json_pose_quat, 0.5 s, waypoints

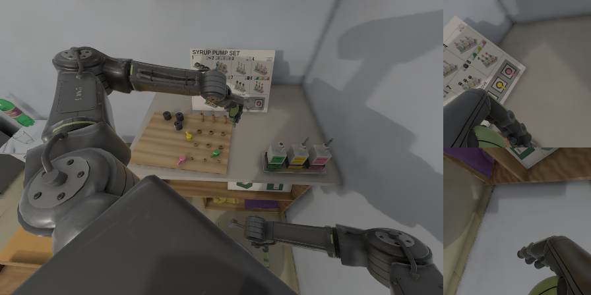R 241 -76 686, -36 -56 -75, 91 -4 -40, 96, tips 15 -12 123, 21 106 124, 4 106 125, -13 107 122, -28 104 102. L 481 289 974, 0 -1 -100, -100 -7 0, 0, tips 15 -38 125, 24 -51 126, 6 -55 126, -10 -40 62, -21 -39 56. Base. Head 37 53. Camera 81 48 1418, 47 36 -80, 61 -79 0
{"right": {"position": [0.241, -0.076, 0.686], "rotation": [0.062, 0.630, 0.691, -0.349], "gripper": 0.096, "thumb": [0.015, -0.012, 0.123], "index": [0.021, 0.106, 0.124], "middle": [0.004, 0.106, 0.125], "ring": [-0.013, 0.107, 0.122], "little": [-0.028, 0.104, 0.102]}, "left": {"position": [0.481, 0.289, 0.974], "rotation": [0.005, 0.731, -0.682, 0.005], "gripper": 0.000, "thumb": [0.015, -0.038, 0.125], "index": [0.024, -0.051, 0.126], "middle": [0.006, -0.055, 0.126], "ring": [-0.010, -0.040, 0.062], "little": [-0.021, -0.039, 0.056]}, "base": [0.000, 0.000, 0.000], "head": [0.653, 0.929]}

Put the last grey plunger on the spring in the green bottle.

{"left": {"position": [0.510, 0.130, 1.006], "rotation": [0.009, 0.737, -0.676, 0.001], "thumb": [0.015, -0.043, 0.123], "index": [0.023, -0.049, 0.125], "middle": [0.006, -0.052, 0.124], "ring": [-0.010, -0.041, 0.063]}}
